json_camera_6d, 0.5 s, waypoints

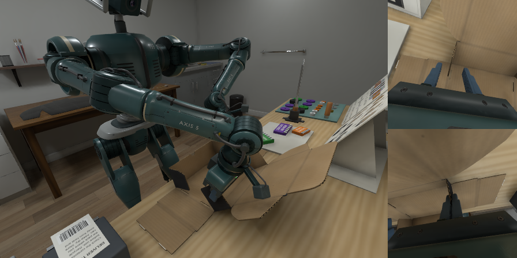R 56 173 484, -21 77 60, -66 34 -67, 2. L 179 81 658, 51 86 -4, -66 35 -67, 50. Base. Camera 1224, -5 -91 -41
{"right": {"position": [0.056, 0.173, 0.484], "rotation": [0.722, 0.539, -0.434, -0.658, 0.341, -0.671], "gripper": 0.002}, "left": {"position": [0.179, 0.081, 0.658], "rotation": [0.560, -0.367, -0.743, -0.656, 0.351, -0.668], "gripper": 0.050}, "base": [0.000, 0.000, 0.000]}

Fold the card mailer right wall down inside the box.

{"right": {"position": [0.044, 0.172, 0.494], "rotation": [0.754, 0.310, -0.578, -0.656, 0.339, -0.674], "gripper": 0.000}, "left": {"position": [0.129, 0.076, 0.704], "rotation": [0.529, -0.418, -0.738, -0.656, 0.351, -0.668], "gripper": 0.035}, "base": [0.000, 0.000, 0.000]}
